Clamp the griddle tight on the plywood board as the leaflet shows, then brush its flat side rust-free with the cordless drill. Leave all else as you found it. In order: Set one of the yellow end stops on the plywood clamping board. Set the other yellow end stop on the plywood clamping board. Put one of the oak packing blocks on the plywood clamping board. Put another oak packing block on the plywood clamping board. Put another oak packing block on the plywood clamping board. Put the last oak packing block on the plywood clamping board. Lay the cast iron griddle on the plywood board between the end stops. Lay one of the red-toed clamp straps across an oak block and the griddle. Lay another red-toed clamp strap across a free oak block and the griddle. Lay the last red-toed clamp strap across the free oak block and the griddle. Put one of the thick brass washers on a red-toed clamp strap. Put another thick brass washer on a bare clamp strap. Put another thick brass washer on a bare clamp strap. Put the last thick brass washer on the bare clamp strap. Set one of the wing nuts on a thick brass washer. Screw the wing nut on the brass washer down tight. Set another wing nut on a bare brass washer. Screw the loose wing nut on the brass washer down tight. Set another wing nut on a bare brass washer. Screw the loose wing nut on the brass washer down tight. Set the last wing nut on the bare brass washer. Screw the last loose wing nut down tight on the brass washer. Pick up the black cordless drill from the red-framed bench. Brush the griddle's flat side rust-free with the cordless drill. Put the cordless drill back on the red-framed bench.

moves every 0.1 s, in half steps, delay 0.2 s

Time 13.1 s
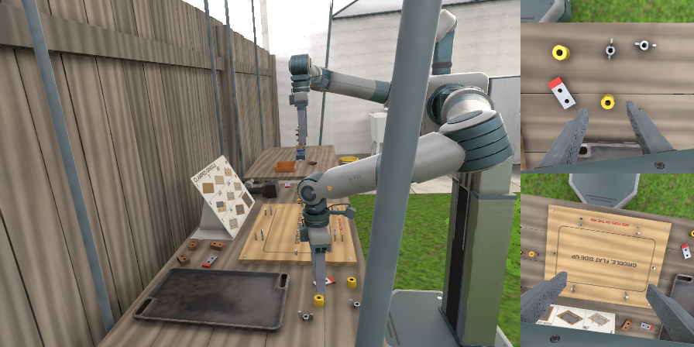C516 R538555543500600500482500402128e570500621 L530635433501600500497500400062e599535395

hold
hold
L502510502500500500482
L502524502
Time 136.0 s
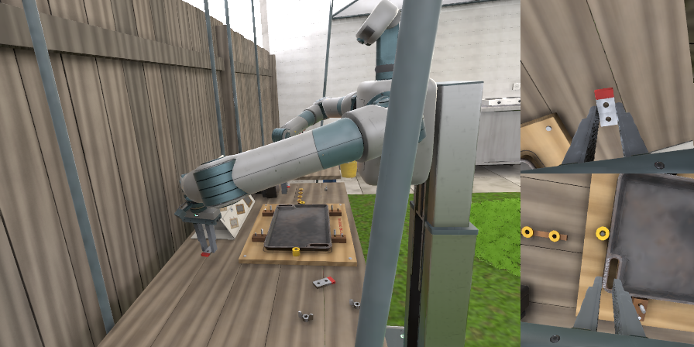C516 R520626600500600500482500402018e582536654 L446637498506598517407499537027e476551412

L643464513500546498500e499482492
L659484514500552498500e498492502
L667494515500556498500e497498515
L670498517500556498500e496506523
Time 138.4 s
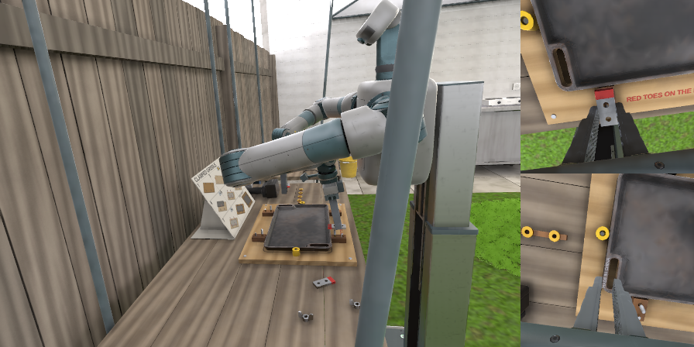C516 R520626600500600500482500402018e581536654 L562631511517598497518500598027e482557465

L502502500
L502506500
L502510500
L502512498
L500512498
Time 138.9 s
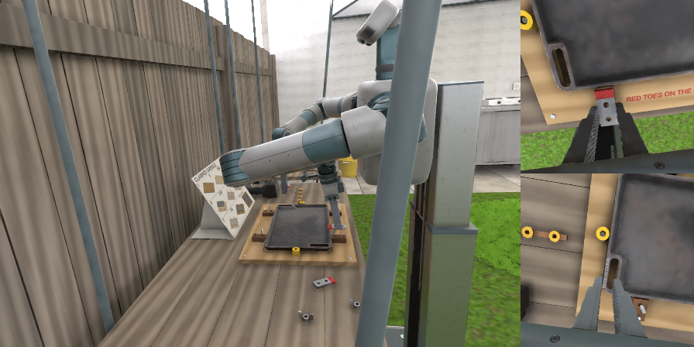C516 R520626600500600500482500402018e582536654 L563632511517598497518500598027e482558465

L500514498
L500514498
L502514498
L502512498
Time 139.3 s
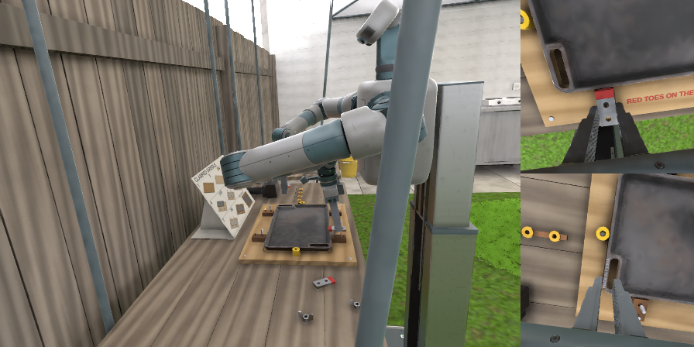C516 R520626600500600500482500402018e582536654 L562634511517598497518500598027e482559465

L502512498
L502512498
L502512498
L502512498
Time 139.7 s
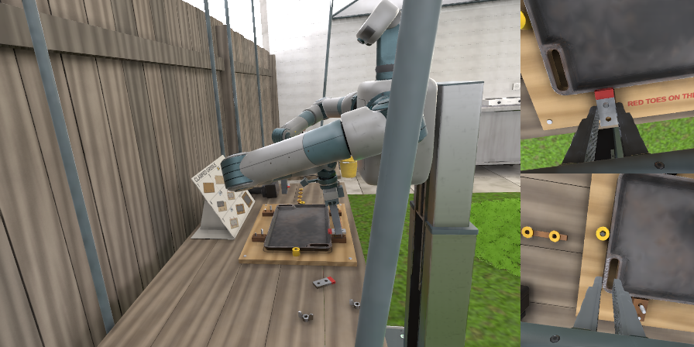C516 R520626600500600500482500402018e582536654 L562636511517598497518500598027e482561465

L502512498
L502512498
L502512498
hold
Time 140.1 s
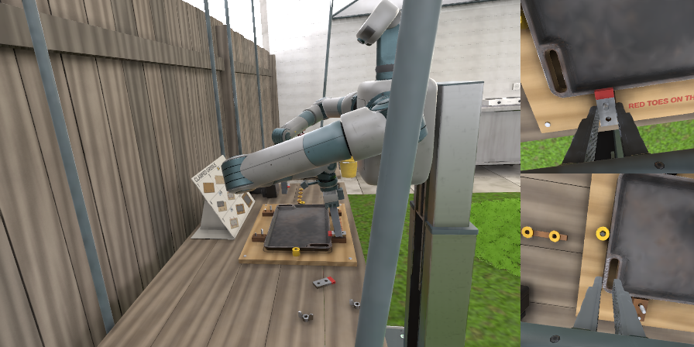C516 R520626600500600500482500402018e582536654 L562639511517598497518500598027e483562464

hold
hold
hold
L502500498500500500511
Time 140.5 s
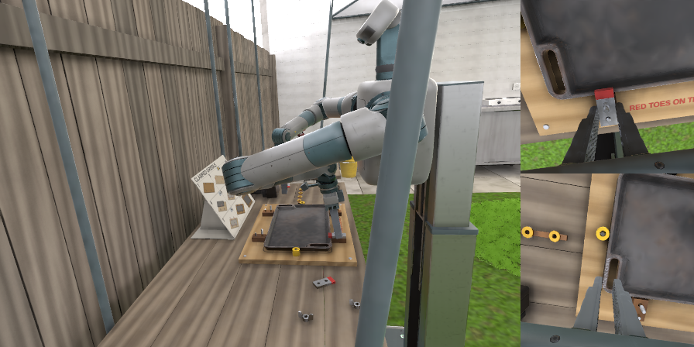C516 R520626600500600500482500402018e582536654 L563640511517598497518500598027e483563464

hold
hold
hold
hold
hold
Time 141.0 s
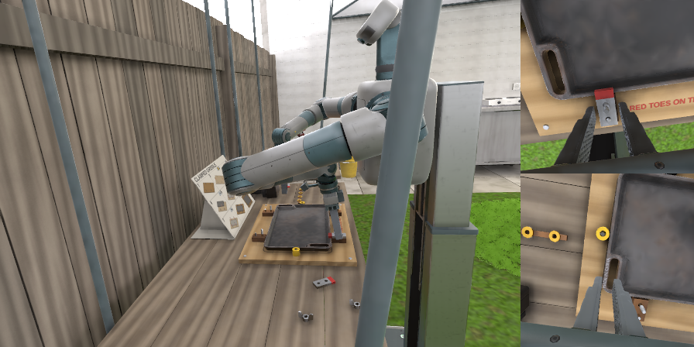C516 R520626600500600500482500402018e582536654 L563640511517598496518500598038e483563464

L500484498
L500460498
L484434491500500502500
L457418477501500504500
L423422457
L392440440503500506500
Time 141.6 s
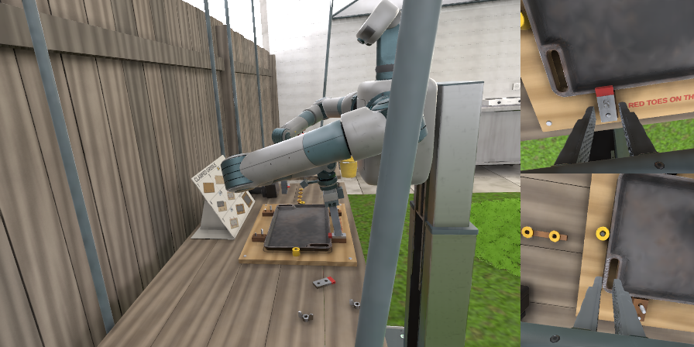C516 R520626600500600500482500402018e582536654 L562636511517598497518500598038e482560464

L369458428503500508500
L358470422501500508500
L354474420502500510500
L352476421500500510500
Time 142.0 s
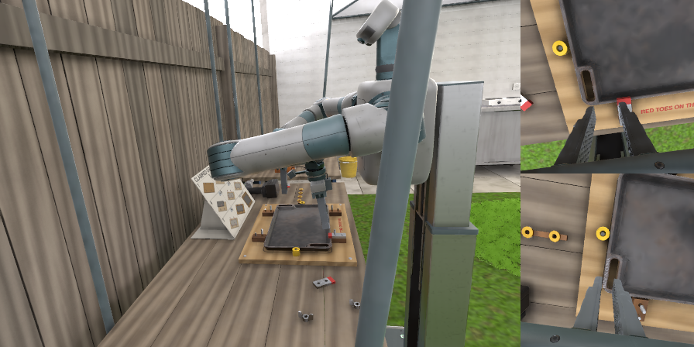C516 R520626600500600500482500402018e582536654 L547625503514599498518500598038e475547449

L352476421502500510500
L352476421502500510500
L352476421502500510500
L352476421502500510500
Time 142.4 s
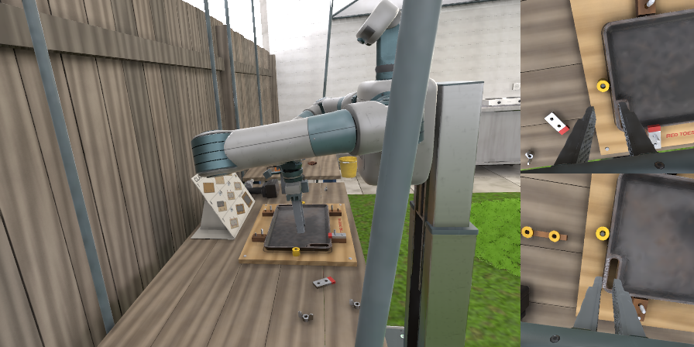C516 R520626600500600500482500402018e582536654 L520621490509600499518500598038e473534416

L351476419500500510500
L351476419500500510500
L358478424500500510500
L374480431501500508500
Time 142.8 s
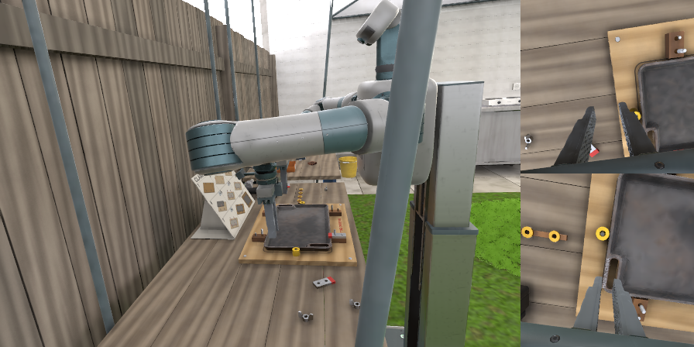C516 R520626600500600500482500402018e582536654 L497618477504600500518500598038e478528395

L405484448
L443490467
L475494484
hold
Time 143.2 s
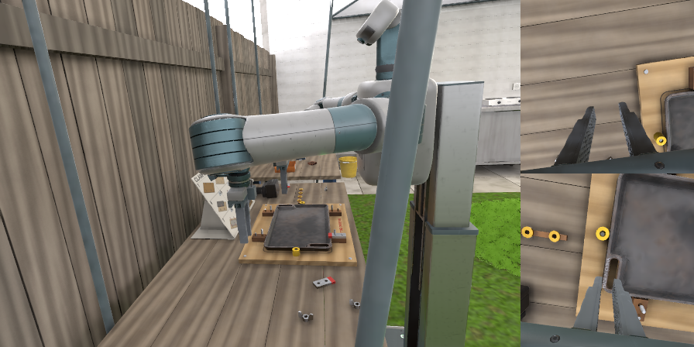C516 R520626600500600500482500402018e582536654 L479615468501600500518500598038e482526386

hold
L502498498500500502500
hold
hold
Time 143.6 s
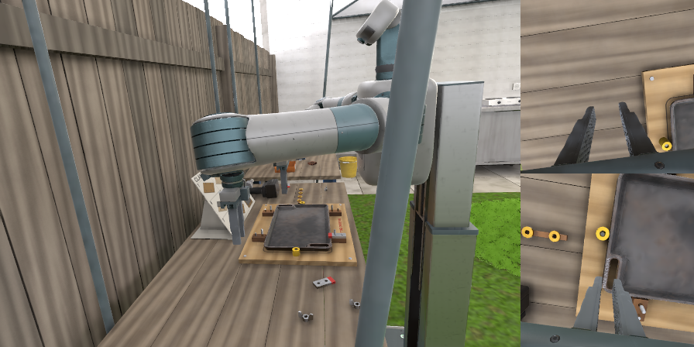C516 R520626600500600500482500402018e582536654 L475615466501600500518500598038e483525384

hold
B500498500
B499491500
B497480500
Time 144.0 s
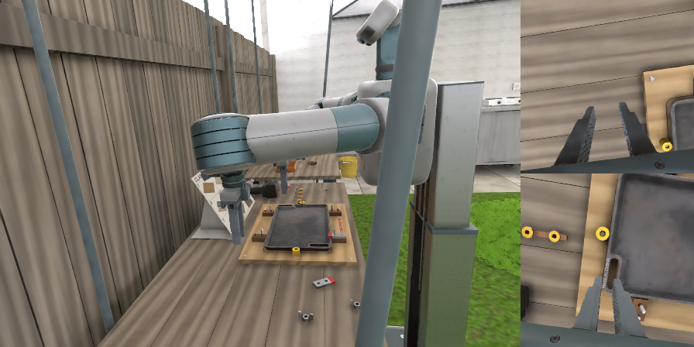C516 R520626600500600500482500402018e582536654 L475615466500600500518500598038e483525384

B495469500
B493459499
R505500507498500500500 B492451499
R503500504 L503498504 B491445499
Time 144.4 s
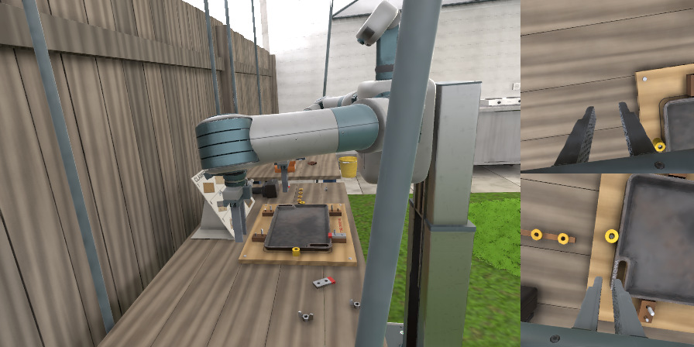C516 R523626606500600501482501402018e584536662 L478615472500600501518499598038e485525391

B491440500
B490436499
B490434499
B489434499
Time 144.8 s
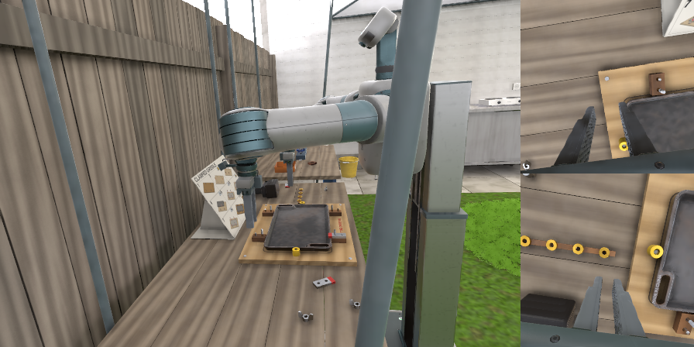C516 R532626633500600500482500402018e595536691 L487615499500600500518500598038e495526421

B489435500
B490437499
B491442499
B492449499
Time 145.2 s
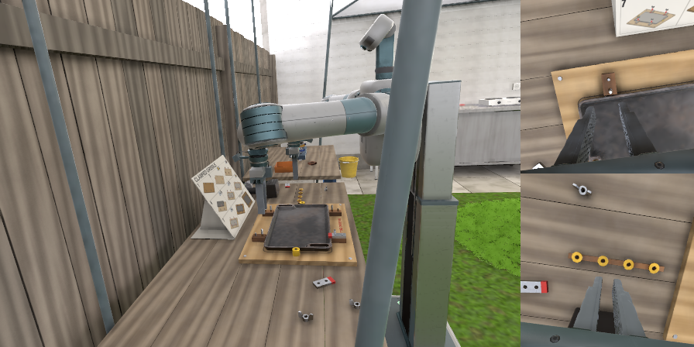C516 R541626658500600500482500402018e603536711 L496615524500600500518500598038e503526442

B493457500
B495465500
B496474500
B498485499
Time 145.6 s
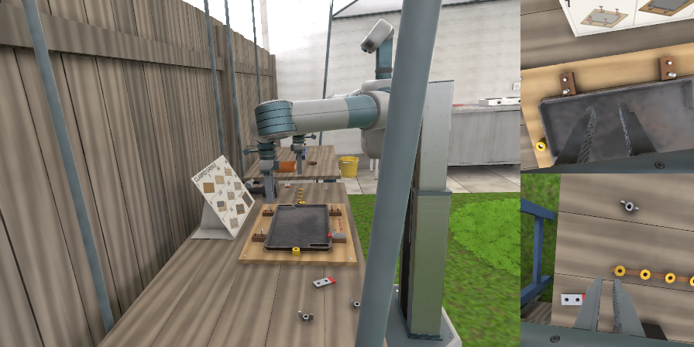C516 R549626680500600500482500402018e611536733 L503615546500600500519500598038e510526464

hold
hold
hold
hold
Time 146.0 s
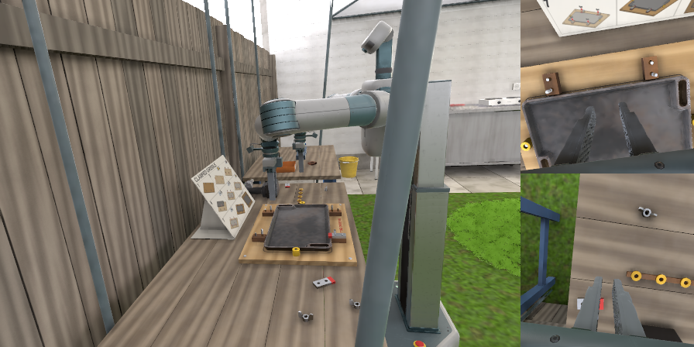C516 R552626687500600500482499402018e613536740 L506615554500600500519500598038e513526471

hold
hold
hold
hold
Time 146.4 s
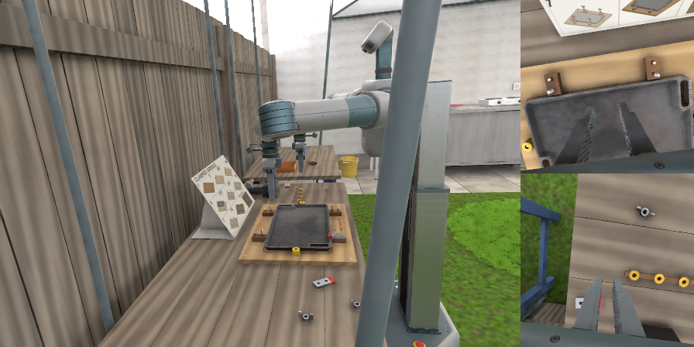C516 R551626686500600500482500402018e614536740 L505615553500600500519500598038e512526471

hold
R485498507500532500540
R469500518500562500540
R456502528500590500538
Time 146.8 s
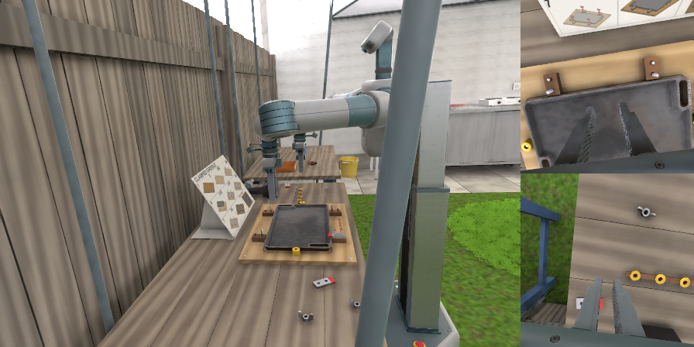C516 R551626686500600500481500402018e613536740 L505615553500600500519500598038e512526471

R449502532500602500500
R447500532500608500500
R445500533500608500500e470504493
R445504533500610502500e464502490
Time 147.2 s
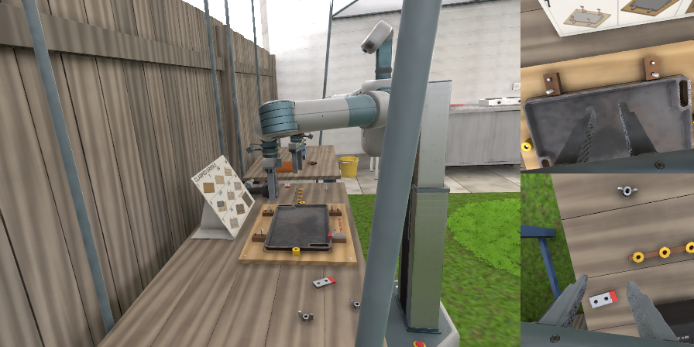C516 R545627691500600500439500421064e610537739 L505615553500600500519500598038e512526471

R447514532502608502500
R453534529502600500500
R458552524500586500500
R471562518500560502500
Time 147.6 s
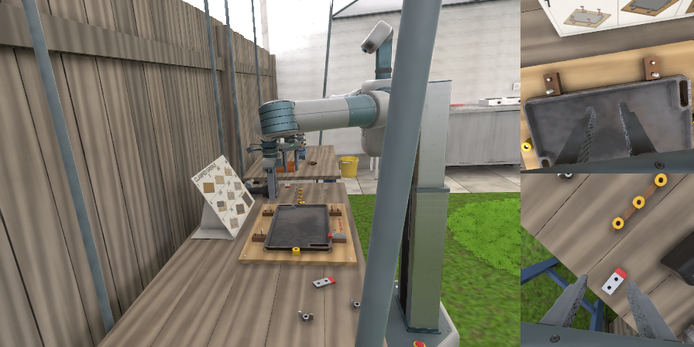C516 R537628696500600500407500462064e607537739 L506615553500600500519500598038e512526471

R481560510500536502500
R495542505
R498522500
hold
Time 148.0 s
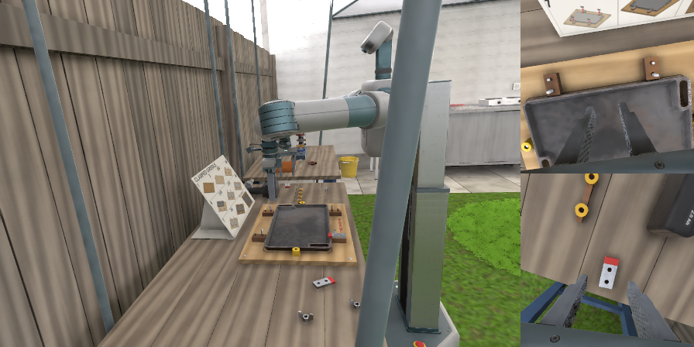C516 R531637699501600500400501500064e602541737 L505615553500600500519500598038e512526471

hold
hold
R502512498500502500482
R502526498
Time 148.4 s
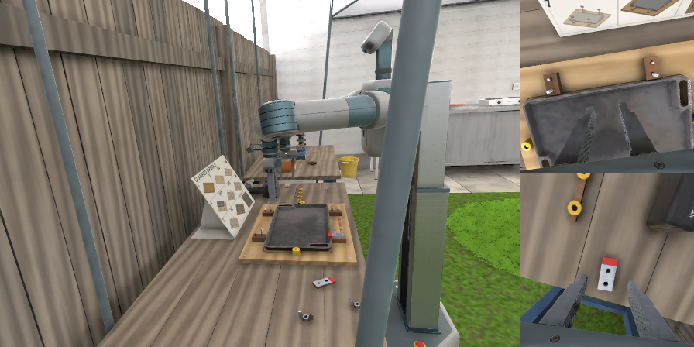C516 R531640699500600500400500503064e602542737 L506615553500600500519500598038e512526471

R502536498
R502540498500502500500
R502542500
R502540498500504502500
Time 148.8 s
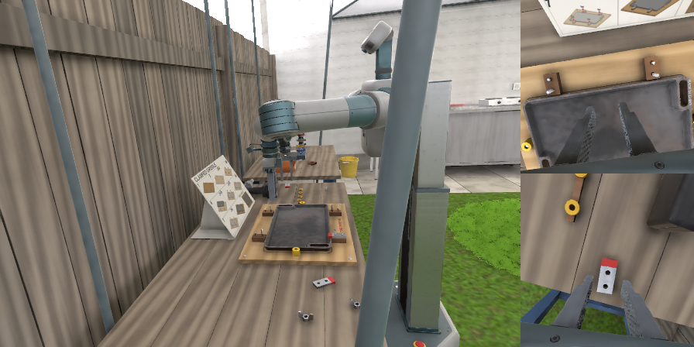C516 R531643699500600499400500504046e601544736 L505615553500600500519500598038e512526471

R504528497
hold
hold
R502500500502500500475
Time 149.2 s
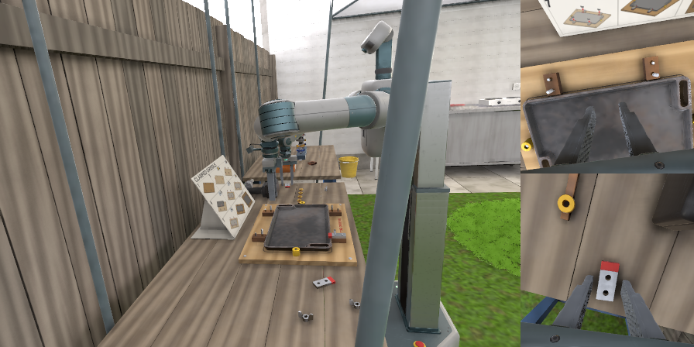C516 R531649699500600499400500505046e600547736 L505615553500600500519500598038e512526471

hold
hold
hold
hold
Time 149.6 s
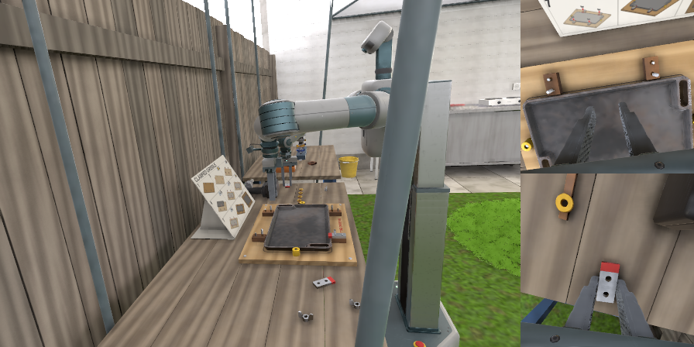C516 R531650699500600500400500505027e599547735 L506615553500600500519500598038e512526471

R502498498500500500492
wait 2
R502470498
R502440498e507472507
R501406494e510462508
R503388483500504500500e510458508
R507392452500516500500e499464504
